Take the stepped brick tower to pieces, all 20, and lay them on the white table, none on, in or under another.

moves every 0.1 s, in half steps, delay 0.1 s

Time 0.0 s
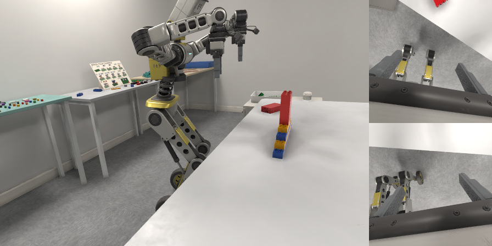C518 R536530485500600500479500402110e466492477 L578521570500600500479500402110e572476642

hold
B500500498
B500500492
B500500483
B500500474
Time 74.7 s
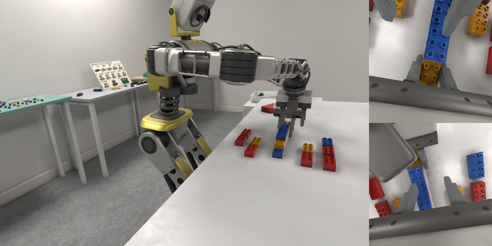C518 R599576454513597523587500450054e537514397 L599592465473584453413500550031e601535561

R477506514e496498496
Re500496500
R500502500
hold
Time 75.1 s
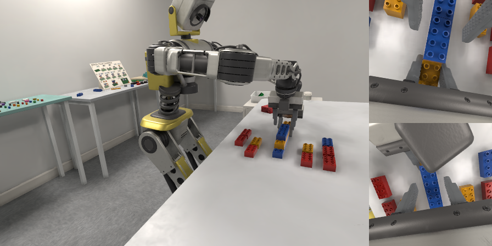C518 R595577457513597523587500450054e535514396 L599592465473584453413500550031e601534561

hold
hold
R501518501
R500534503
R500532503
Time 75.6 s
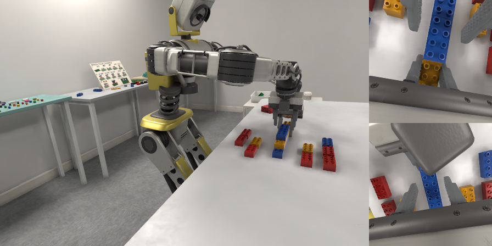C518 R595578457513597523587500450054e536515396 L599592465473584453413500550031e601534561

R501518501
hold
hold
R500500500500500500460
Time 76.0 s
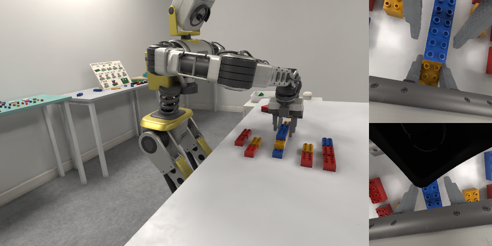C518 R595583457513597523587500450054e536517397 L599592465473584453413500550031e601534561

R500500500500500500460
R500500500500500500464
hold
R500500500497502497500
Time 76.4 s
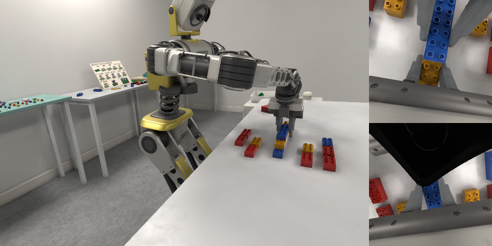C518 R595583457513597523587500451031e536517397 L599592465473584453413500550031e601534561

R500498500491502486500
R497496500484500473500
R497496500481500467500
R497492500480500469500e498480496
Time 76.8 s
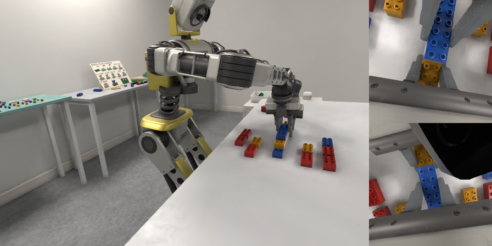C518 R595583458522596517586489450031e535516395 L599592465473584452413501550031e601534561

R499480501483500474500
R499468501489500479500
R501470501495500488500 L500504503
hold
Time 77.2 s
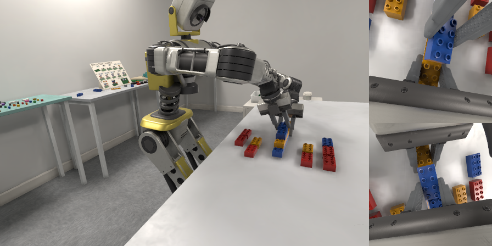C518 R594579458542591506581466453031e534512395 L599592465472584453413500550031e601534561

hold
hold
hold
R522494487503498508500
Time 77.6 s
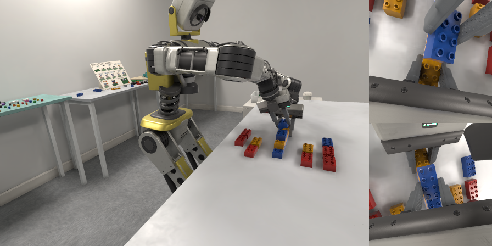C518 R594577458543590505581464453031e534512394 L599592465473584453413500550031e601534561

R545488470508498515500
R562484451509500516500
R563484435511500515500
R538494416509500516500
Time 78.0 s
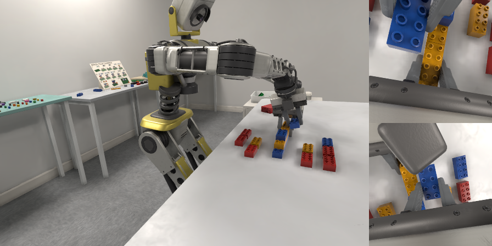C518 R604575450533594510584475452031e535510395 L599592465473584453413500550031e601534561

R504508399509500516500
R484516395511498515500
R477518394509498516500e461512471
R477518394508500518500e472508480
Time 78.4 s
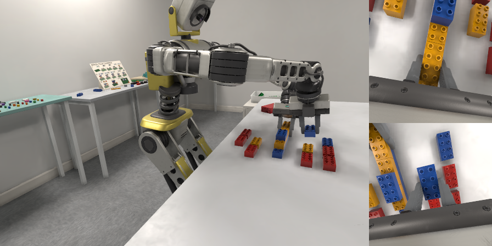C518 R605577429522596518587490451031e529513390 L599592465473584453413500550031e601534561

R477518394508500515500e476510484
R480518394505500510500e478510486
R482518393e477510487
R482520393e485510490
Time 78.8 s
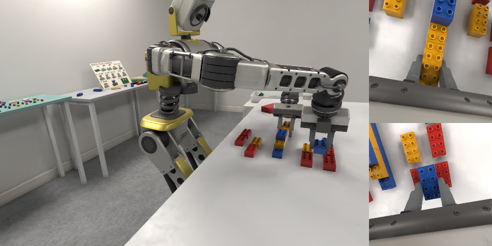C518 R601581406513597523587500451031e524515386 L599592465473584453413500550031e601534561

R483528402
R489544431
R495552466
R500544492
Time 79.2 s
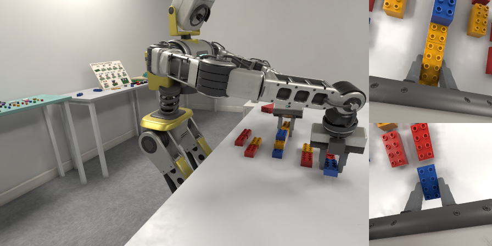C518 R598588388512596523587501451031e521518385 L599592465473584453413500550031e601534561

R500528497
R500512500
R500504500500500500517 L500500500500500500523
hold
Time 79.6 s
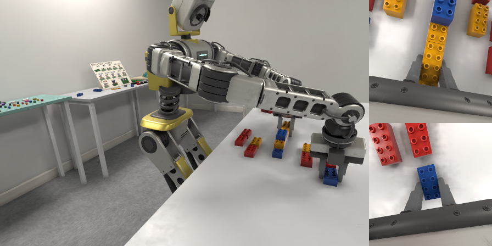C518 R598593388513597523587500451031e522522386 L599592465473584453413500550031e601534561

hold
hold
R501494501500500500506 L497500495
R501468501 L481500467
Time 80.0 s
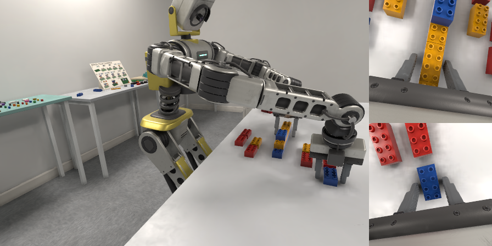C518 R598593388512597523587500451054e522522386 L599592465473584453413500550054e601534561

R499440504 L464500438
R497434524 L462500437e505502440
R496448550e487466488 L472500451
R493464577 L486500474
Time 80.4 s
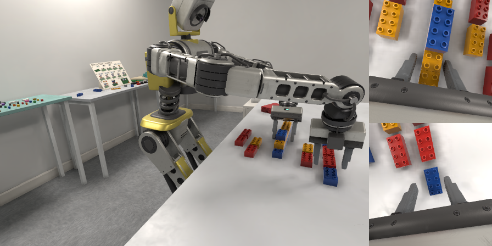C518 R598582392513597523587500451054e520518384 L592592453473584453413500550054e602535552

R492476597 L495498490500500500460
R491484607 L499498499500500500460
R491486607 L500500500500500500460
R489486605e515488508 L500500500500500500490
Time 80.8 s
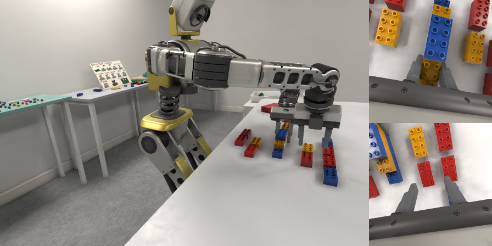C518 R596577412513597522587500451054e519514383 L591592451473584453413500550031e602535548

R488486604e522484511 L500500500500500500490
R478496600500502500500 L500500500500500500490
R469506593
R467512573
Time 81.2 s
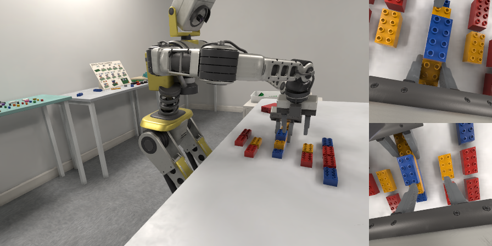C518 R592575434513597522587500450054e523511385 L591592451473584453413500550031e602536548

R472512553
R485506529
hold
R500500500
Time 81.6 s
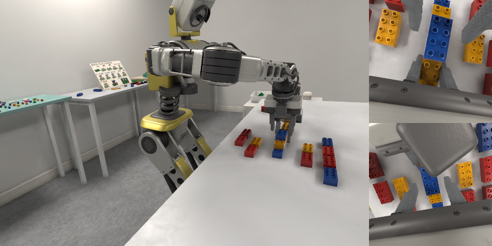C518 R587577443513597522587500450054e524512386 L591592451473584453413500550031e602536548

hold
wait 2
R501518499
R500534497
R499532499
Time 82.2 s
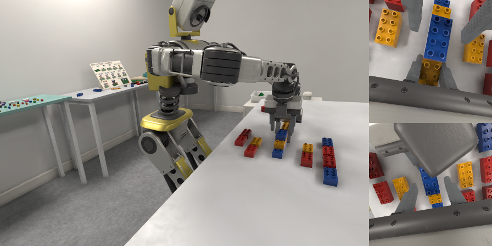C518 R587578443513597522587500450054e524513386 L591592451473584453413500550031e602536548

R500518500
R500508500
hold
hold
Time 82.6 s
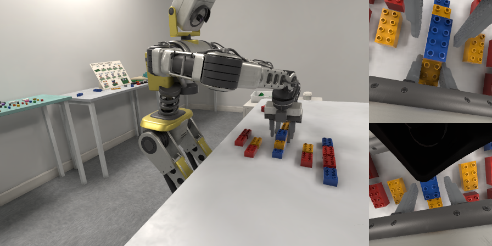C518 R587583443513597522587500450054e525515387 L591592451473584453413500550031e602536548

R500500500500500500460
R500500500500500500460
R500500500500500500460
R501500499500500500490
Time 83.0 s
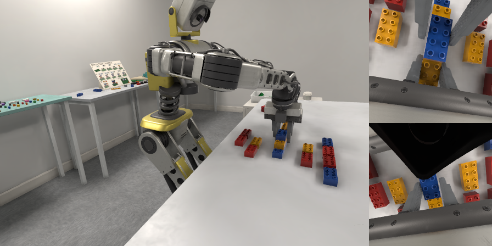C518 R587583443513597522587500450031e524515387 L591592451473584453413500550031e602536548

R500498500500500497490
R500498500494502486490
R500496500486500474500 L499500501
R499494501480500466500
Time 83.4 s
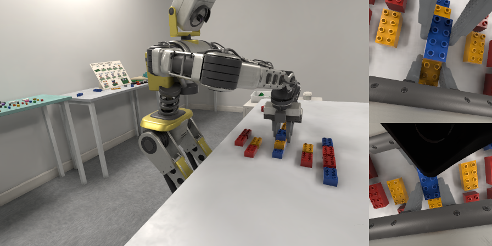C518 R587583443516597520586496450031e524515386 L591591451473584453413500550031e602535548

R497490500480500466500
R497478500484500473500e491488495
R500466500489500479500e494478495
R501470501e496482496 L502506504501498499500
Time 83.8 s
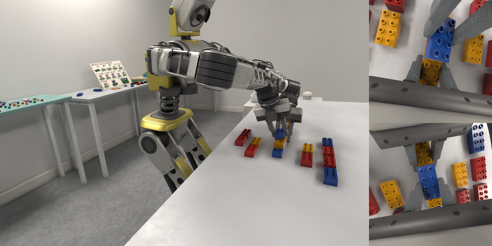C518 R586581443538592507582470452031e521513384 L591591451472584453414500550031e602535548

R499492501497500497500e500498500
R500500500 L501500499
hold
hold
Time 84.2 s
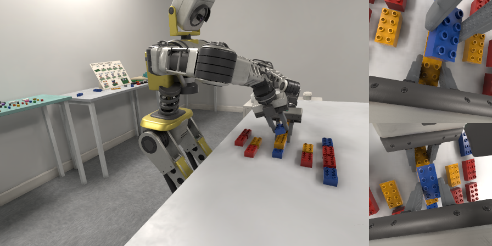C518 R586577444543590505581464453031e521511384 L591592451473584453413500549031e602535549

hold
R473498500505498510500
R442498499511498518500
R420498488514498520500
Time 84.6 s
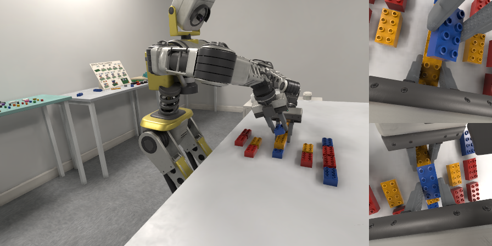C518 R584577444541591506582467453031e520511383 L591592451473584453413500549031e602535549

R411502474513500522500
R414510456513500522500
R423516439511498523500
R428518431513498522500
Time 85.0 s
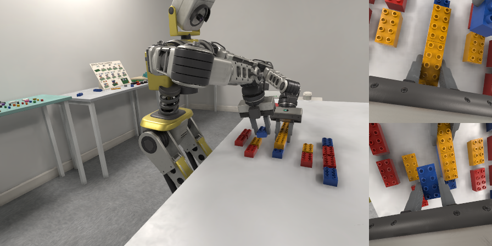C518 R566578438526595515586484451031e505511377 L591592451473584453413500550031e602535549

R429520429511498521500
R434526430506500514500e415500494
R442532435e425500500
R463542457
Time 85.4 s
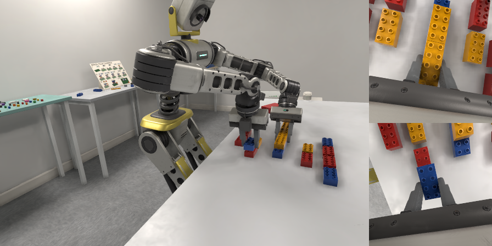C518 R551582423513597523587500451031e485511374 L591592451473584453413500549031e602535549

R483550480
R495542493
R500526497
R500512500
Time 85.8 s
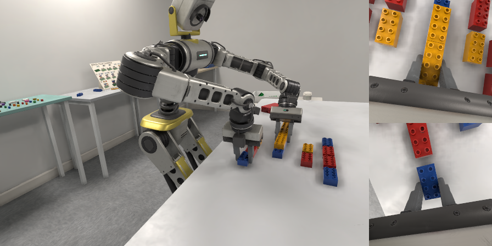C518 R546591417512597523587500451031e479513374 L591592451473584453413500549031e602535549

R500504500500500500517 L500500500500500500523
hold
hold
hold
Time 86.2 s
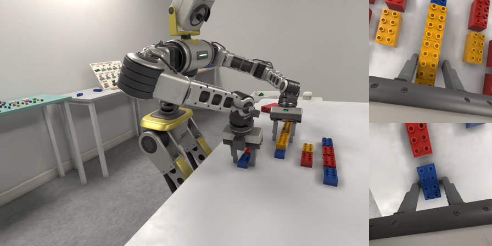C518 R546593417513597523587500451048e479513374 L591591451473584453413500550054e602535549

R500494500500500500506 L498500496
R500466500 L484498473507500495500
R504440501 L470498449512500492500
R523440513505500497500 L469498448516500491500
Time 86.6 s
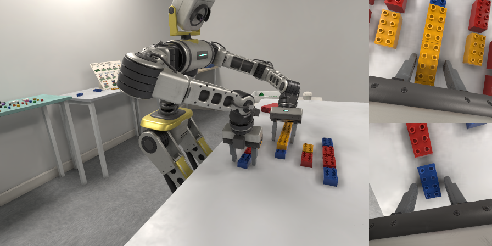C518 R546590417512597523587500451054e479513374 L590592449474585454413500550054e602535546

R547454526511500494500 L478500462516500491500
R572476537515502492500 L489500479
R589494542515502492500e581502502 L497500495503500497460
R596512537512502492500e585508506 L500500500500500500460
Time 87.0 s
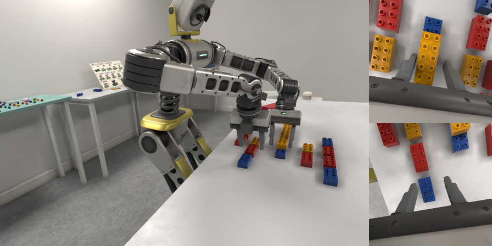C518 R555580421516594529587500451054e484511374 L585591440479591463413500550054e601533532

R591524527512502492500e580516512 L500500500500500500464
R573528514
R554524505503500497500
R528514501
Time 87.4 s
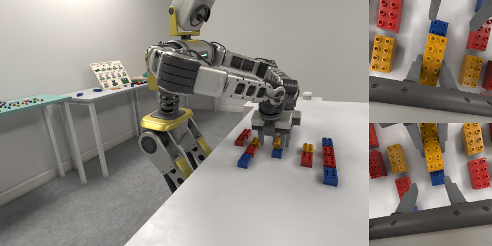C518 R574584428520591536586501450054e501514376 L585591440480591463413500550031e601533532

R508506500
hold
R500500500
R500502500
R501518501500502500500
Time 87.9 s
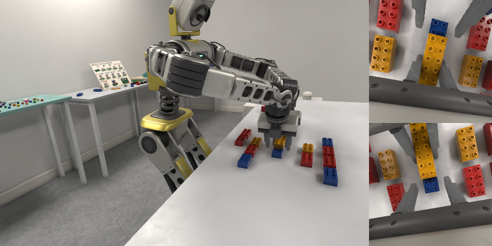C518 R578586428521591537587500450054e504515377 L585591440479591463413500550031e601533532

R501534501500504500500
R501530501500504500500
R500518500
hold
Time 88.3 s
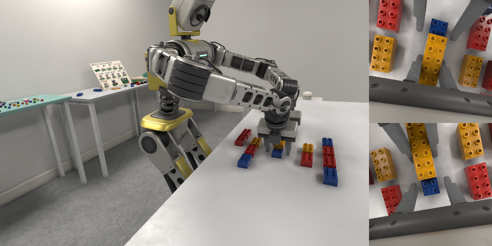C518 R578591428522591536585500448054e505517378 L585591440479591463413500550031e601533532

hold
R500500500
R500500500500500500460
R500500500500500500460
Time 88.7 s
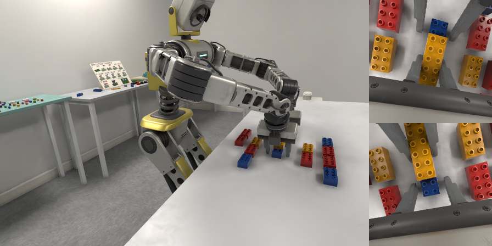C518 R578592428522591536585500448054e505518378 L585591440480591463413500550031e601533532

R500500500500500500467
hold
L499498499495500493500
L500498500488500481500
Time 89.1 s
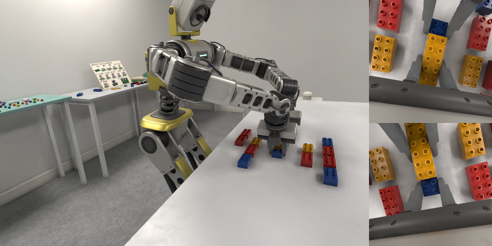C518 R578592428522591536585500448031e505518378 L585591440480591463413500550031e601533532

L501496499481500470500
L501496499480502469500
L500488500483502471500
L500476500486500477500
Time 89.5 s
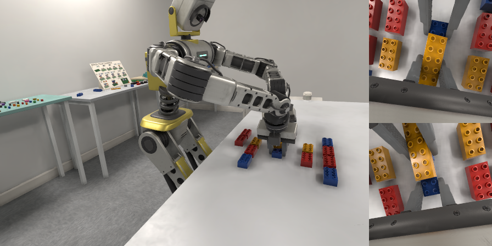C518 R578592428522591536585500448031e505518378 L586590440497588453415522548031e602532536

L500472500489500485500
L500484500
hold
hold
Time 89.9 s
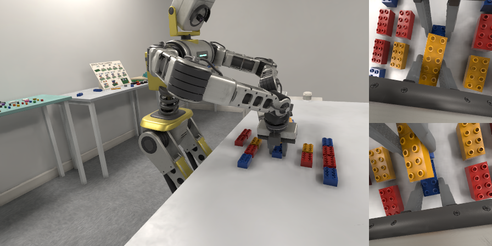C518 R578592428522591536585500448031e505518378 L585586440507584446419536546031e602532538

R480500469 L500502500508500509500e502486491
R461500439 L500506500515500522500
R455500430 L500510500519500527500
R462500440 L499514501517500529500
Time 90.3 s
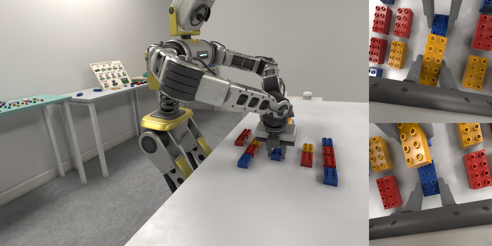C518 R574592422522591536585500448031e499517376 L585587440500587451416527547031e603530537

R475500456 L499516501517500529500
R483500471 L499516501517500526500
R491502486 L500512500511502515500
R497500495500500500517 L500508500503502505523
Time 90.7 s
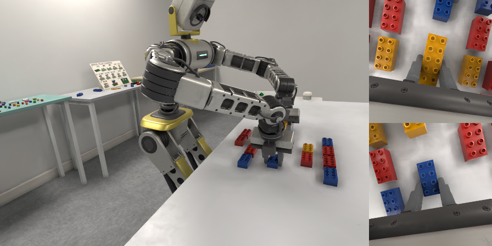C518 R568592412522591536585500448031e491517375 L585590440481591462413502549031e602531533

R500500500 L499504501500500500500
hold
hold
R500496503500500500506 L503502503
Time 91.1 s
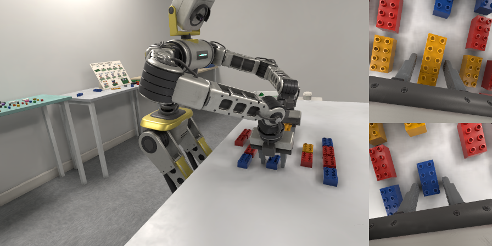C518 R568592411522591536585500448048e490517375 L585591440479591463413500550054e601532532

R506476511497500503500 L509502516499500501500
R516456525495500503500 L516504530495500503500
R534456552493500505500e550476504 L519504533493500505500
R547470574493500505500 L514502523495500503500
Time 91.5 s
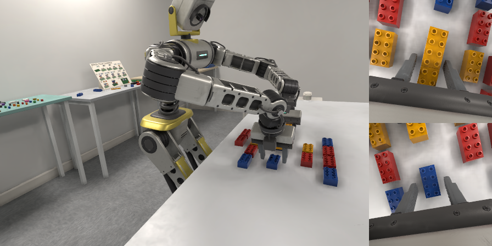C518 R569587414521591535585500448054e492515375 L587592444478590462413500550054e602533536

R550482582493500505500 L509500511
R546486575495500503500 L503500503499500501460
R536490559496500502500 L500500500500500500460
R527494542 L500500500500500500460
